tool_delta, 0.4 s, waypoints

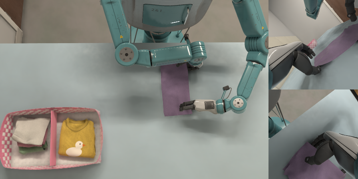R 234 1235 412, -52 85 -2, 85 52 4, 46, tips 15 15 124, 20 76 125, 4 77 125. L 241 1233 210, -53 84 -3, 84 54 3, 45, tips 16 -18 124, 21 -78 125, 4 -78 125. Base. Camera 2042, 0 97 23, 100 0 0

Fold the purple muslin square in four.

R498497487498501501512t500500500i501513501m499509502 L501500486497500499517t499515501i500500500m500500500 B500500500
